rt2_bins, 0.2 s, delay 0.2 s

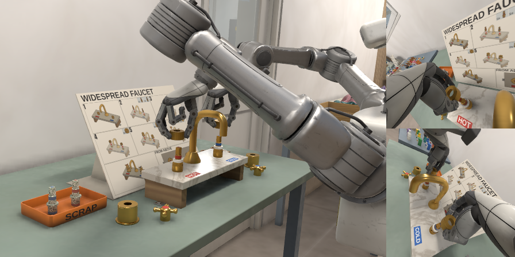R 560 -104 182, 0 -1 -100, 69 72 0, 32, tips 15 26 134, 26 73 135, 7 74 135, -11 47 60. L 558 113 181, 0 -1 -100, -69 -72 0, 32, tips 15 -27 134, 25 -75 135, 6 -74 135, -11 -47 60. Base. Camera -112 996 428, 56 -80 -21, -81 -58 5

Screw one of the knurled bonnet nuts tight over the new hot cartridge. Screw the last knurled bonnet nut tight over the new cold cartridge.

0 128 129 126 128 126 129 213 128 128 128 128 128 128 128 128 128 128 128 128 128 127 125 128 128 128 213 128 128 128 128 128 128 128 128 128 128 128 128 128 128 128
